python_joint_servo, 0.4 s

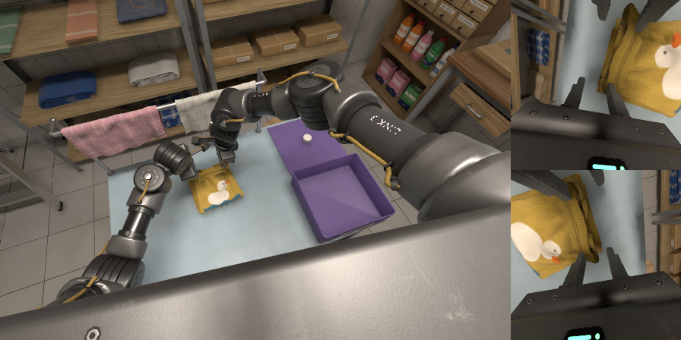R joints 73 -4 -116 56 -48 -6 55, 586 10 81, 18 16 -97, 97 11 20, 39. L joints 19 3 -23 86 -20 -77 -37, 576 116 80, 41 -7 -91, -90 -18 -39, 40. Torso joints 928. Base. Head -12 60. Camera 115 -14 787, 49 -10 -87, -21 -98 0
right.servo_j([1.279, -0.067, -2.018, 0.978, -0.834, -0.103, 0.967])
right.gripper.move(0.039)
left.servo_j([0.324, 0.060, -0.407, 1.494, -0.345, -1.337, -0.639])
left.gripper.move(0.040)
torso.move(0.928)
base.move(0.000, 0.000, 0.000)
head.move(-0.209, 1.047)

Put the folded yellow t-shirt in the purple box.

right.servo_j([1.284, -0.064, -2.016, 0.987, -0.838, -0.108, 0.970])
left.servo_j([0.323, 0.062, -0.405, 1.506, -0.348, -1.342, -0.641])
head.move(-0.212, 1.046)
